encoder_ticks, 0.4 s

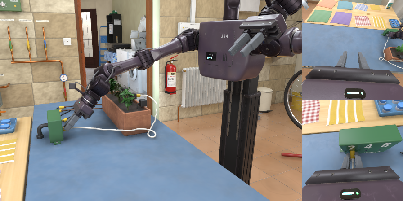R joints 69 19 -68 44 -38 -40 -83, 799 -208 867, 65 -16 -74, -24 -97 0, 13. L joints 149 90 -110 125 -76 3 -66, 494 333 1180, 74 -19 -65, -25 -97 0, 34. Torso joints 696. Base. Camera 1086 699 1222, -60 -76 -27, -79 62 0
2831,2261,1280,2545,1621,1589,1102,13,3744,3076,797,3465,1186,2088,1299,34,696,0,0,2048

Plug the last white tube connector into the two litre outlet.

2831,2262,1281,2549,1618,1587,1103,34,3743,3075,797,3464,1187,2087,1299,34,697,0,0,2048
